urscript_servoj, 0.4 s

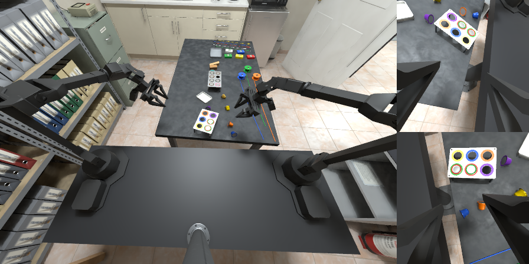R joints 38 -7 116 28 54 116, 305 -179 194, 3 50 -86, 100 -2 2, 58. L joints 25 1 108 45 67 102, 350 189 207, -13 -65 -75, -98 0 18, 66. Camera -138 2 692, 54 2 -84, 3 -100 0
servoj([0.6657, -0.1295, 2.0239, 0.4885, 0.9401, 2.0249]) # right
rq_move(31) # right
servoj([0.4364, 0.0257, 1.8816, 0.7799, 1.1677, 1.7779]) # left
rq_move(0) # left

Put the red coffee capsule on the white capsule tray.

servoj([0.8573, 0.1449, 1.8159, 0.3281, 0.9148, 2.2369]) # right
rq_move(46) # right
